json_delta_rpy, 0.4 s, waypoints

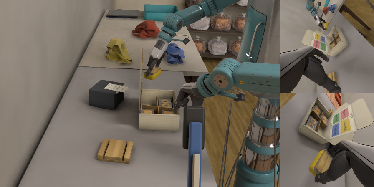R 458 -228 112, 20 -26 -94, 49 86 -13, 50, tips 15 4 125, 16 94 126, 6 45 63. L 389 279 152, 35 2 -93, -34 93 -11, 59, tips 13 7 124, 21 -88 126, 6 -45 62. Base. Camera 529 1217 641, -1 -91 -41, -100 -1 5

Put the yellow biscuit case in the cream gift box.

{"right": {"position": {"x": 7.3, "y": 165.0, "z": 2.4}, "rotation": {"roll": 1.4, "pitch": -2.9, "yaw": 28.0}, "grip": 0.37, "thumb": {"thumb_x": 0.3, "thumb_y": 12.1, "thumb_z": 0.1}, "index": {"index_x": 0.3, "index_y": -11.6, "index_z": 1.1}, "middle": {"middle_x": 0.0, "middle_y": 0.0, "middle_z": -0.1}}, "left": {"position": {"x": 0.2, "y": -0.1, "z": 0.1}, "thumb": {"thumb_x": 0.3, "thumb_y": 0.0, "thumb_z": 0.1}, "index": {"index_x": -0.1, "index_y": 0.3, "index_z": 0.0}, "middle": {"middle_x": 0.0, "middle_y": 0.7, "middle_z": 0.8}}, "base": {"forward": 0.1, "left": -0.1, "turn_left": 0.0}}
